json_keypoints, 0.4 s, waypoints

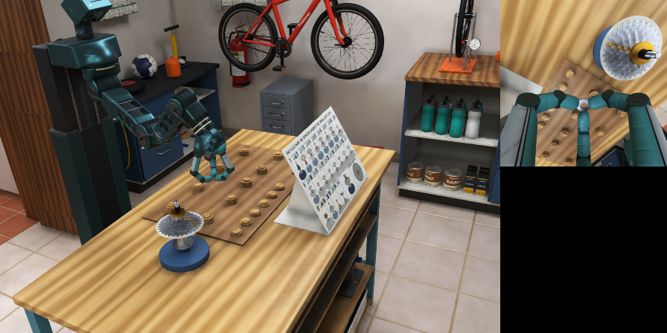R 678 -135 214, 0 0 -100, -99 -13 0, 17, tips 0 -17 136, 15 8 136, -15 8 136. Base. Camera 1486 -1037 849, -53 72 -45, 82 57 -7
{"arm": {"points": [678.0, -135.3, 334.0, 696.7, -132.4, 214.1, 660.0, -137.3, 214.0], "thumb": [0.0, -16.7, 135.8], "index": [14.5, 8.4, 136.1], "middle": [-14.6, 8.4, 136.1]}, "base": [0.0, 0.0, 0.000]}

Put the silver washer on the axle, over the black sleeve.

{"arm": {"points": [648.9, -228.9, 340.2, 659.6, -229.7, 220.2, 637.8, -229.2, 220.2], "thumb": [0.0, -15.4, 134.8], "index": [10.0, 5.9, 133.3], "middle": [-10.1, 5.4, 133.3]}}
